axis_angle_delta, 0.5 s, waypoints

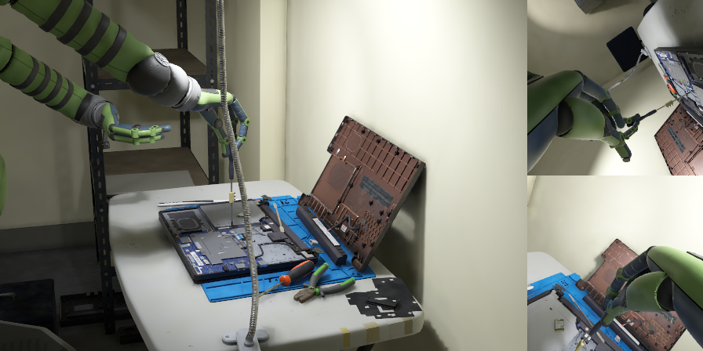R 645 -343 202, 33 14 -93, 86 36 36, 1, tips 17 33 147, 24 48 142, 6 50 141. L 532 -168 201, 90 -43 0, 43 90 1, 26, tips 15 -20 147, 23 -62 144, 7 -62 144. Camera 354 -1687 597, 25 92 -31, 97 -26 0

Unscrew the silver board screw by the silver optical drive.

right position: -0.1 0.2 -0.2; rotation: 0.00 0.04 -1.00 10.8; gripper: 0.0; thumb: 0.0 1.4 -0.1; index: -0.4 -1.1 -0.5; middle: 0.0 -0.7 -0.3
left position: 0.0 0.0 0.0; gripper: 2.7; thumb: 0.0 0.1 0.0; index: 0.0 0.0 0.0; middle: 0.0 0.0 0.0
